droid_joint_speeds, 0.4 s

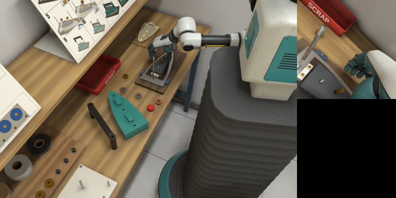R joints -22 22 117 4 -60 27, 333 -340 81, -2 -2 -100, 97 -24 -1, 68, tips 15 5 124, 21 88 126, 4 88 125, -13 89 122, -27 91 109. Torso joints 457. Base. Camera 277 642 1035, 7 -61 -79, -99 -12 1

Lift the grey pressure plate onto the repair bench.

[0.00, -0.19, -0.17, -0.21, 0.16, 0.10, 0.30, 0.000, 0.000, 0.000, 0.000, 0.000, 0.000, 0.000, 0.000, 0.000, 0.000, 0.000, 0.000, 0.000, 0.000, 0.000, 0.000, 0.000, 0.000, 0.000]
